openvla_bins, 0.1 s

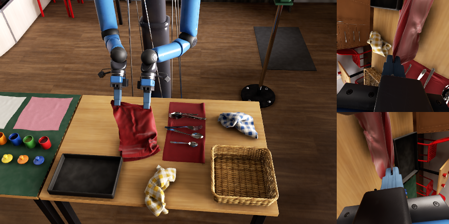R -237 -43 1371, -4 100 7, -10 6 -99, 3. L -100 -27 1353, -5 100 6, 10 -6 99, 4. Base. Camera 1156, -3 -70 -72

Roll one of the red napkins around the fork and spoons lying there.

129 128 139 134 129 129 0 129 128 140 133 128 128 0 128 128 128
